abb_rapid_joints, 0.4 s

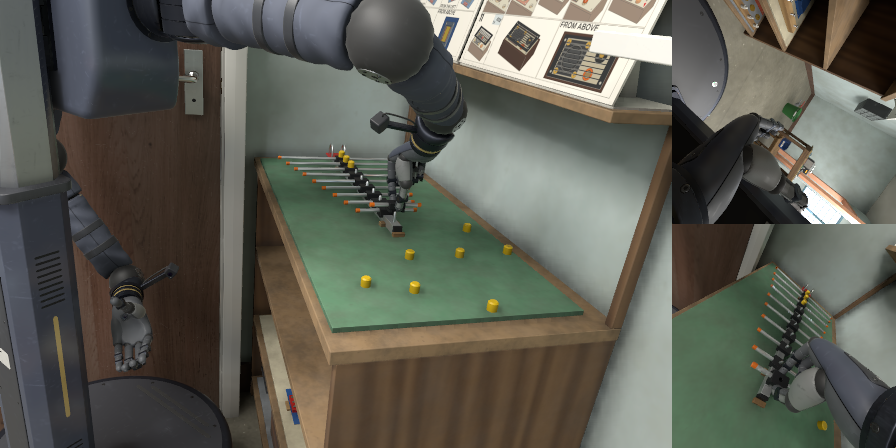R joints 97 97 -120 109 114 -42 -56, 386 -416 870, 0 1 -100, 64 77 1, 8, tips 16 31 124, 16 62 125, 7 45 63, -11 42 56, -22 42 51. L joints -6 4 -58 43 104 -70 12, 0 -103 621, -67 -57 48, 5 61 79, 96, tips 15 12 123, 21 -106 124, 4 -106 125, -13 -107 122, -28 -104 102. Torso joints 695. Base. Camera -488 -865 1217, 77 51 -38, 58 -81 9
T_ROB_R: MoveAbsJ [97.1,97.4,-120.4,108.9,114.1,-41.7,-56.2], vmax, fine, tool0;
T_ROB_R: g_MoveTo 8.0;
T_ROB_R: Set_thumb [16.0,30.6,123.8];
T_ROB_R: Set_index [16.4,62.1,125.5];
T_ROB_R: Set_middle [6.8,45.1,62.8];
T_ROB_R: Set_ring [-10.5,42.5,56.0];
T_ROB_R: Set_little [-22.1,41.9,51.3];
T_ROB_L: MoveAbsJ [-6.0,3.6,-57.7,42.6,104.4,-69.7,11.6], vmax, fine, tool0;
T_ROB_L: g_MoveTo 96.0;
T_ROB_L: Set_thumb [15.0,12.0,123.1];
T_ROB_L: Set_index [21.1,-105.7,124.2];
T_ROB_L: Set_middle [4.0,-106.2,125.3];
T_ROB_L: Set_ring [-12.6,-106.9,121.5];
T_ROB_L: Set_little [-28.1,-104.4,102.2];
Set_torso [695.2];
Set_base [0.0,0.0,0.0];

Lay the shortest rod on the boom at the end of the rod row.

T_ROB_R: MoveAbsJ [96.8,97.3,-120.5,109.0,113.8,-41.3,-56.1], vmax, fine, tool0;
T_ROB_R: g_MoveTo 0.0;
T_ROB_R: Set_thumb [17.8,45.5,119.0];
T_ROB_R: Set_index [18.3,46.9,120.3];
T_ROB_R: Set_middle [6.8,45.1,62.7];
T_ROB_R: Set_ring [-10.7,42.7,55.7];
T_ROB_R: Set_little [-21.4,41.0,51.9];
